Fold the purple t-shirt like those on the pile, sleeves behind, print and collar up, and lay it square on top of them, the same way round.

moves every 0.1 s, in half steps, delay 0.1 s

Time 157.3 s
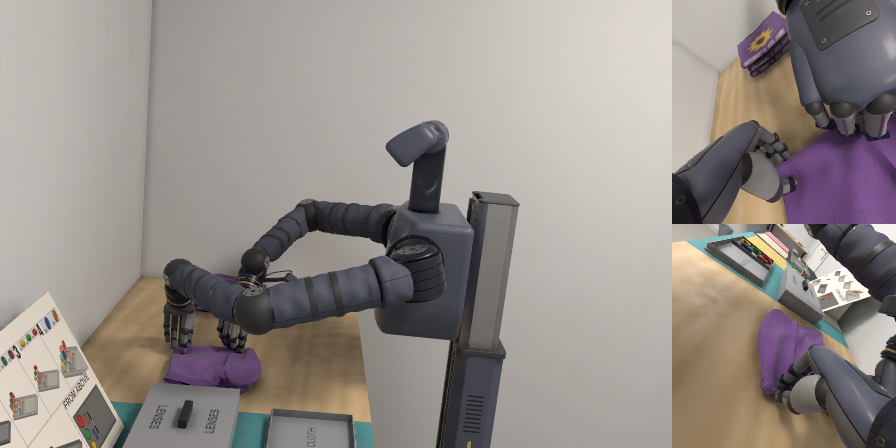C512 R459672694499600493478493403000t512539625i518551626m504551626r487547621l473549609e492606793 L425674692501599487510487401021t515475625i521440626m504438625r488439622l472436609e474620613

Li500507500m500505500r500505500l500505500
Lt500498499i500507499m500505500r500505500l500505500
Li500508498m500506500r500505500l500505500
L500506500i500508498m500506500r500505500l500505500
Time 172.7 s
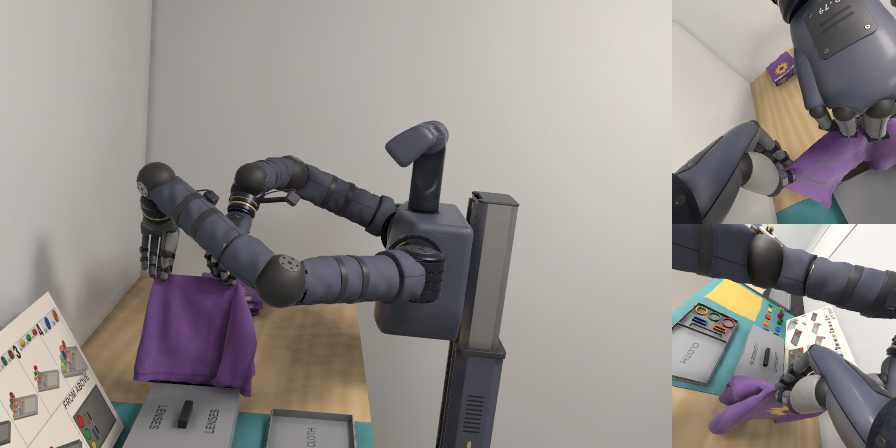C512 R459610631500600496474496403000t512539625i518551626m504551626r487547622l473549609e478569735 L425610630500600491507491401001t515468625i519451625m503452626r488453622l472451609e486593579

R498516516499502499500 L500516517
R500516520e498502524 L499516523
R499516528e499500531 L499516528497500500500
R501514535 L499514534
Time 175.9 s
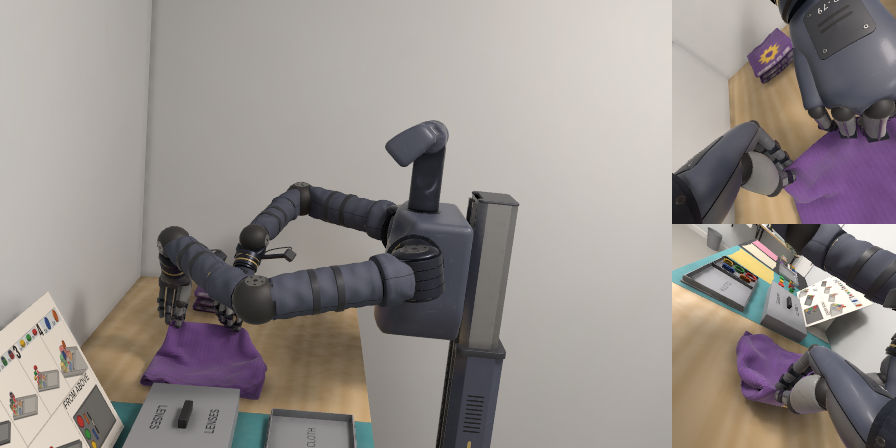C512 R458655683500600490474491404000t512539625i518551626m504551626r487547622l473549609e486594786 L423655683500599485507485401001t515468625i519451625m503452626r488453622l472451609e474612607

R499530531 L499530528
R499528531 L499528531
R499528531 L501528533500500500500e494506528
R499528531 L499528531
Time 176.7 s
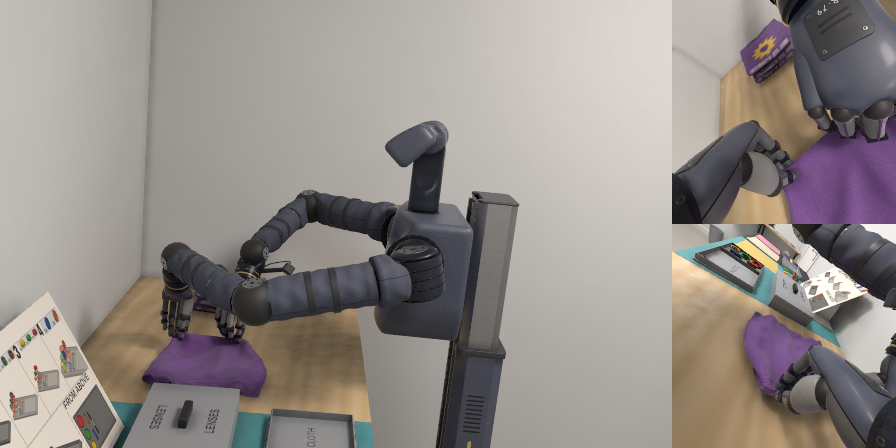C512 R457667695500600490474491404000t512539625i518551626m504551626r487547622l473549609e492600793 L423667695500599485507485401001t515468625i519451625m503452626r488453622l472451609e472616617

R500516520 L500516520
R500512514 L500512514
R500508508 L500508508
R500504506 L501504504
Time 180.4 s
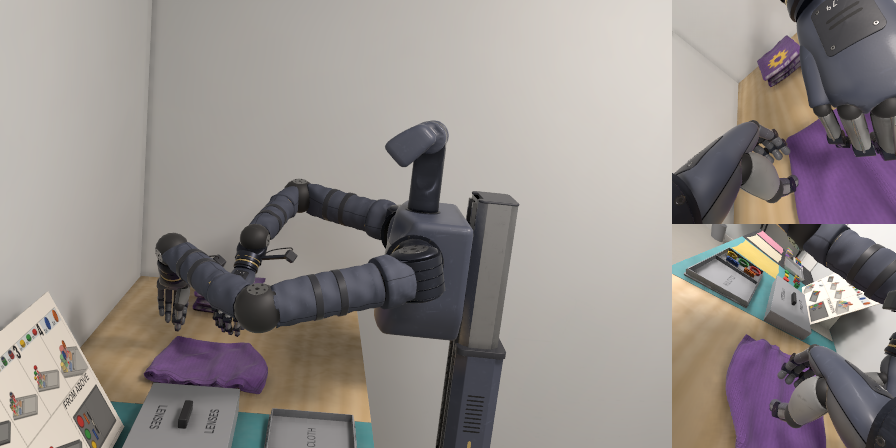C512 R459654679500600497474497403031t515524624i521570626m504570625r487570622l472573609e483590780 L423654679500600495511495401031t515476625i521430625m504430625r487430622l473428609e476614600

R504506441501498501500 L501506441503496500500
R504508444503498500500 L501508443503496500500
R504510446 L501512446503496500500
R504512455501498501500 L501512455503496500500
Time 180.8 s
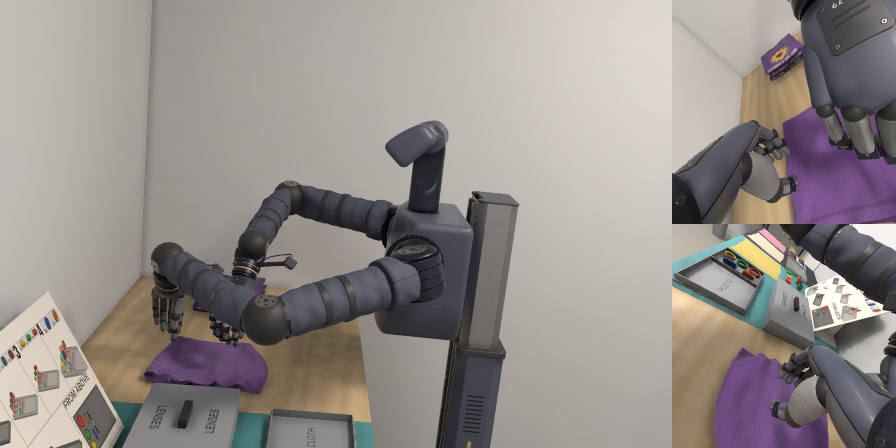C512 R459656665500600499475499403031t515524624i521570626m504570625r487570622l472573609e477591765 L424656665500600498514498401031t515476625i521430625m504430625r487430622l473428609e482617588

R504512466501498501500e490498460 L502510465503498500500
R502508479 L501508477
R500504486500500500500 L500504486
R500502494 L500502494
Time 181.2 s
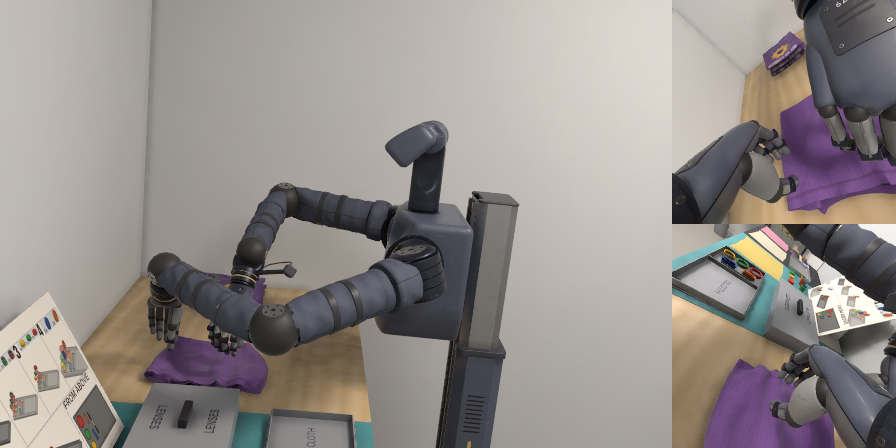C512 R460658658500600500476500403031t515524624i521570626m504570625r487570622l472573609e475591759 L424658658500600500516500401031t515476625i521430625m504430625r487430622l473428609e485618584

hold
L500500500500498500500
hold
hold
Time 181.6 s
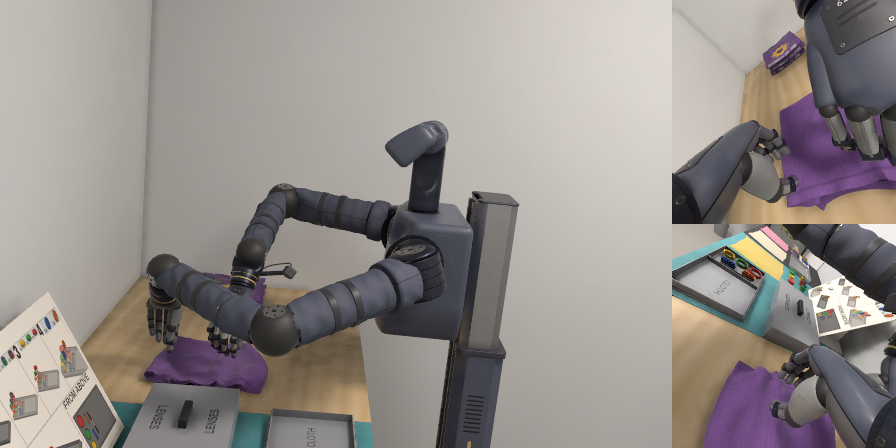C512 R460658658500600500476500403031t515524624i521570626m504570625r487570622l472573609e475591759 L423658657500600500516500401031t515476625i521430625m504430625r487430622l473428609e485618584

R502502496i500499500r500498500l500498500 L499502496t500498500i500502500m500502500r500502500l500502500
R502504493t500505499i500497499m500499499 L496506493t500495499m500501500
R503510489t500502500i500498500m500498500 L490510487t500498500m500502500
R505514487t500504500i500498500m500499500 L488516484500502500500
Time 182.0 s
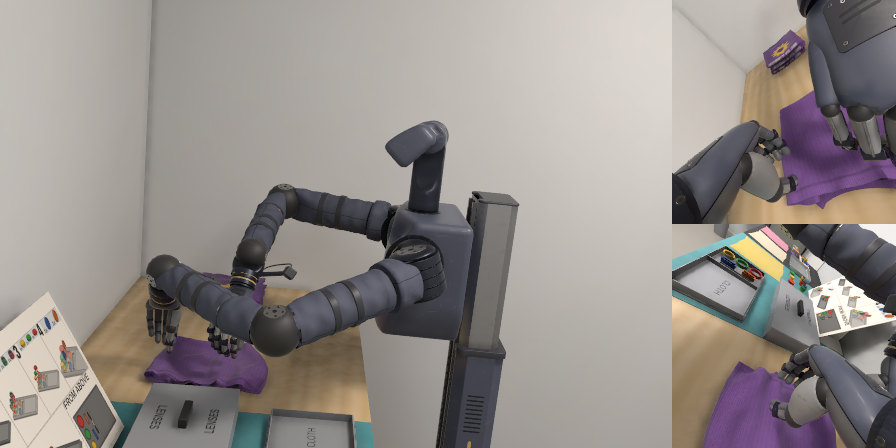C512 R460659657500600500476500403028t515526624i521568625m504569625r487569622l472571609e475592757 L423659656500600500516500401027t515473624i521432625m504431625r487431622l473429609e485619584

R505518487t500507499i500496500m500498500 L486520486
R503520489t500499500i499500500m500499500 L489522488t500501500
R503522492i500501500 L492522491
R503522494 L494524494e500500500
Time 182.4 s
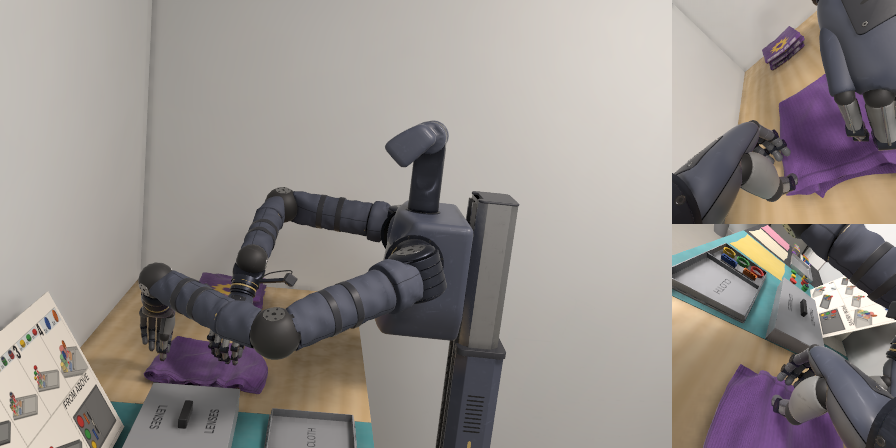C512 R461663654500600500476500403023t515529624i521566625m504567625r487568622l472571609e474594755 L420663653500600500515500401027t515474625i521432625m504432625r487432621l473430609e485620585

R502524496m500501500 L494524497e500504503
R500524497 L496524498e503510503
R501520499 L500520500
R501512501 L500514500
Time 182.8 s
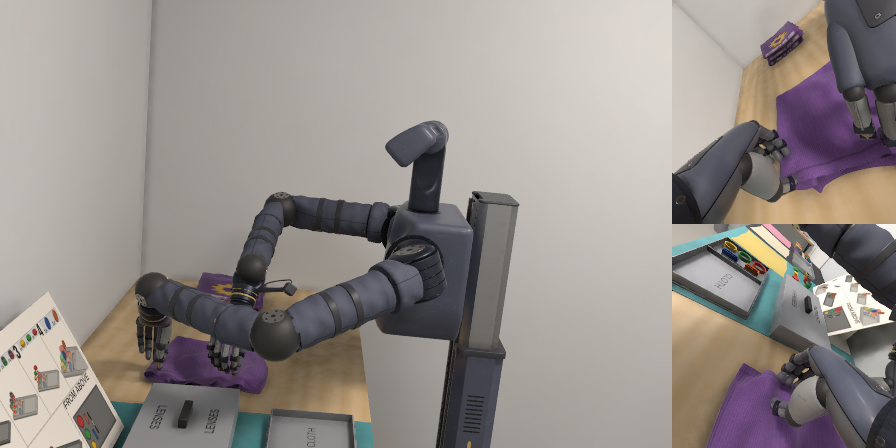C512 R461667653500600500476500403027t515526624i521568625m504568625r487568622l472571609e474597754 L419668653500600500515500401027t515474624i521432625m504432625r487432621l473430609e485621585

R500506500
R500502500
hold
hold
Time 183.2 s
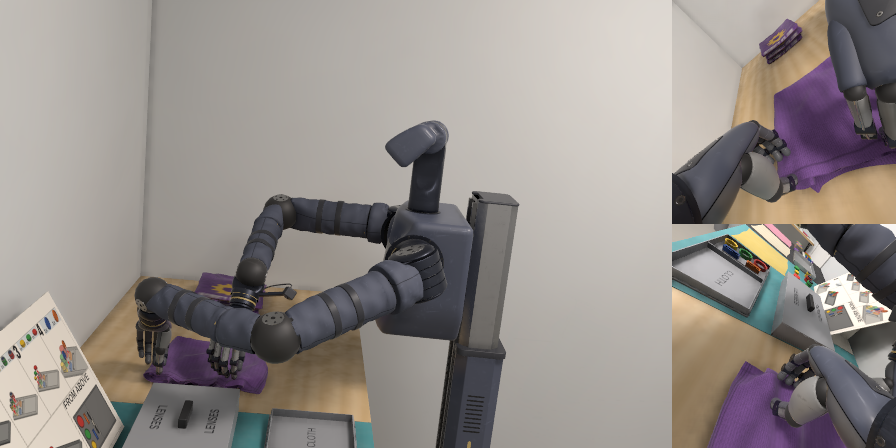C512 R461669653500600500476500403027t515526624i521568625m504568625r487568622l472571609e474598753 L419669653500600500515500401027t515474624i521432625m504432625r487432621l473430609e486622586

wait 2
R500502500 L500502500
R500504500 L500504500
R501506501 L500506500
R501506501 L500506500
R500504500
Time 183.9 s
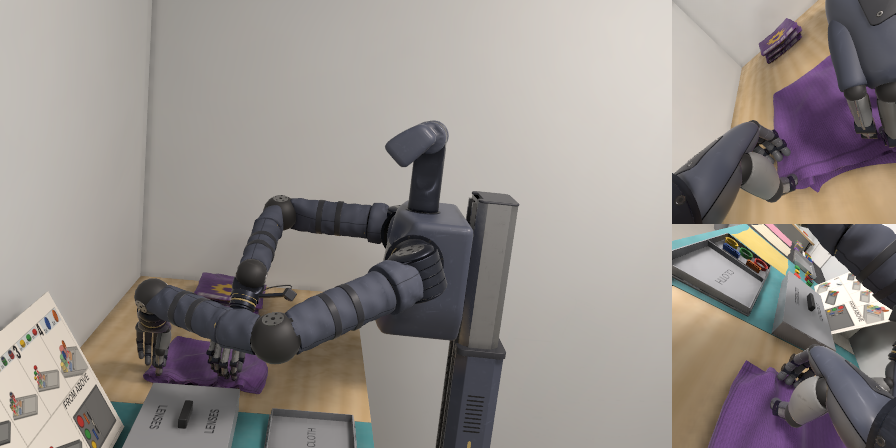C512 R461670654500600500476500403027t515526624i521568625m504568625r487568622l472571609e474598753 L419670653500600500515500401027t515474624i521432625m504432625r487432621l473430609e486622586

hold
L501502499
hold
R500502500 L500502500
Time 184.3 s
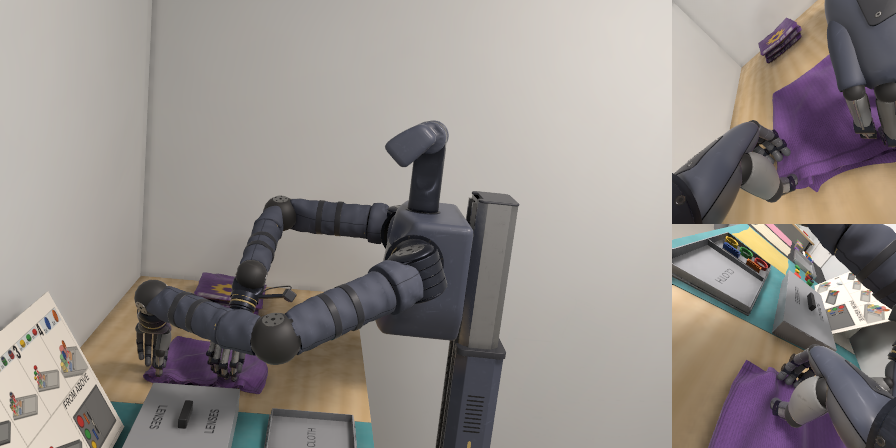C512 R461670654500600500476500403027t515526624i521568625m504568625r487568622l472571609e474599753 L419671652500600500515500401027t515474624i521432625m504432625r487432621l473430609e486623586

hold
L501502501
hold
R501502499 L500502500
hold
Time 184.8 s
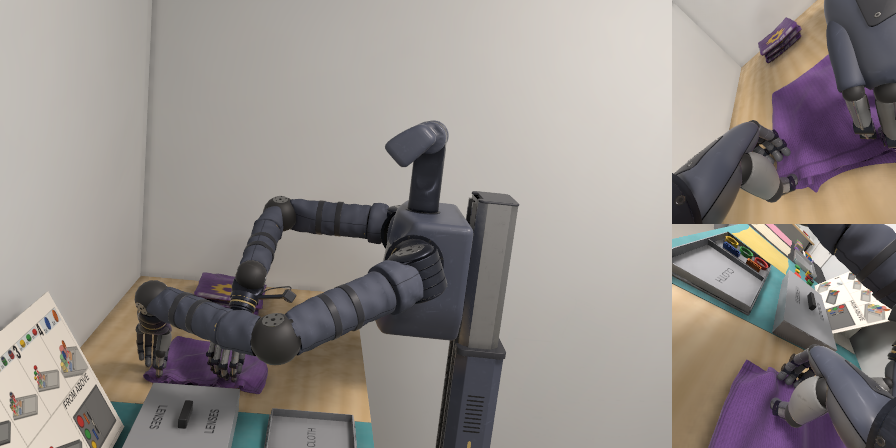C512 R461671654500600500476500403027t515526624i521568625m504568625r487568622l472571609e474599753 L419671653500600500515500401027t515474624i521432625m504432625r487432621l473430609e486623586

L500502500
hold
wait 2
R501502501 L500502500i500501500
R501504501 L500504500
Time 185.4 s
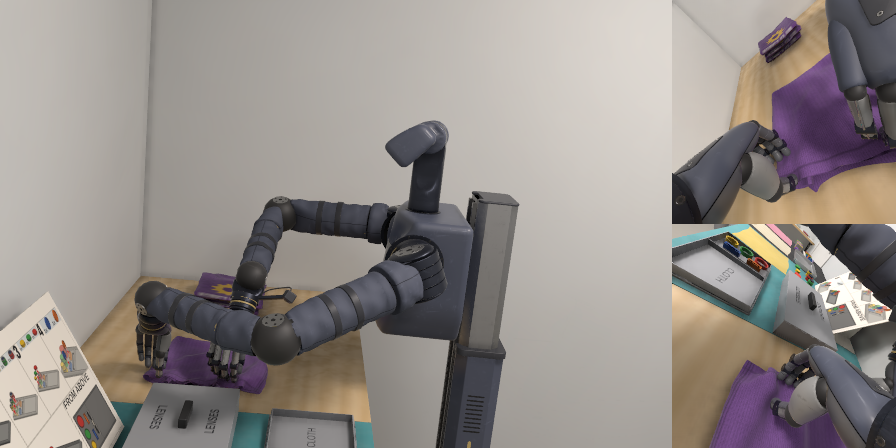C512 R461671653500600500476500403027t515526624i521568625m504568625r487568622l472571609e474599753 L419671653500600500515500401027t515474624i521432625m504432625r487432621l473430609e486623586

R500506500 L500504500
R497506500 L500504500
R500504500 L500504500
Lm500500501
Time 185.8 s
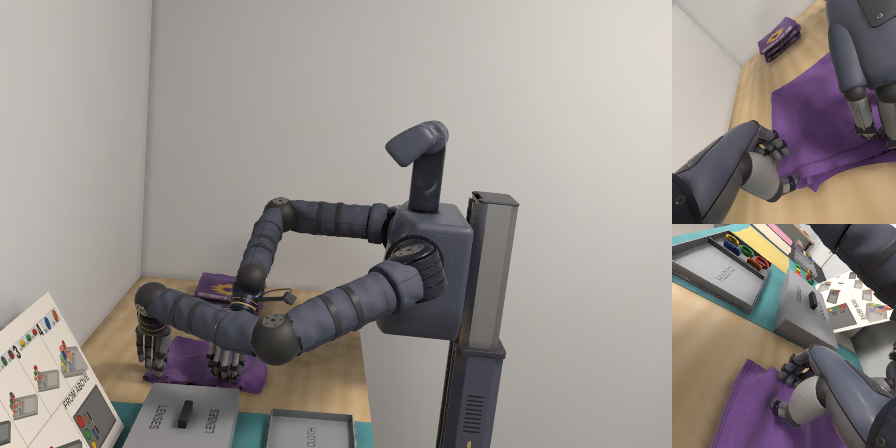C512 R461672653500600500476500403027t515526624i521568625m504568625r487568622l472571609e474600753 L419672653500600500515500401027t515474624i521433625m504432625r487432621l473430609e486623586

hold
hold
Rt500504500i500495500m500495500r500495500l500495500 Lt500495500i500505500m500505500r500505500l500505500
Lm500506500
Ri500495500r500495500l500495500 Lt500495500i500505500m500506500r500505500l500505500
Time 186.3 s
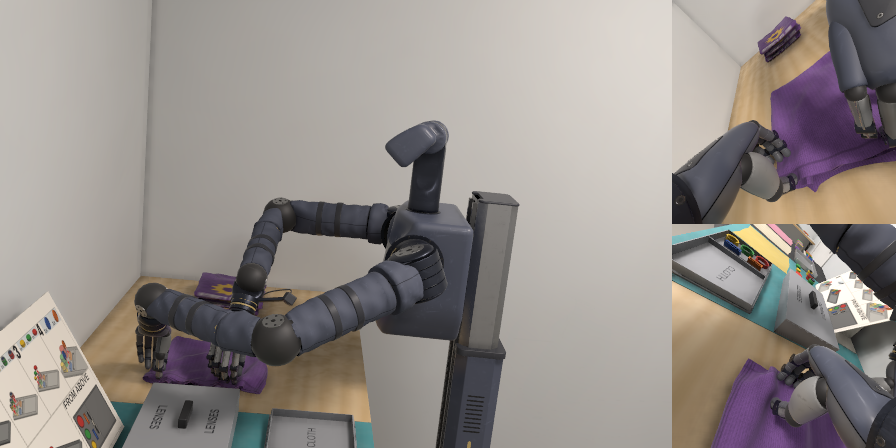C512 R461672653500600500476500403021t515528624i521564625m504565625r487565622l472567609e474600753 L419672653500600500515500401020t515471624i521436625m504436626r487435622l472433609e486623586

Rt500503500i500495500m500495500r500495500l500495500 Lt500495500i500505500m500506500r500505500l500505500
Rt500503500i500495500m500495500r500495500l500495500 Lt500495500i500505500m500506500r500505500
Rt500503500i500495500m500495500r500495500l500495500 Lt500495500i500506500m500506500r500505500l500505500
Rt500504500i500494500m500495500r500495500l500495500 Lt500495500i500506500m500506500r500505500l500505500
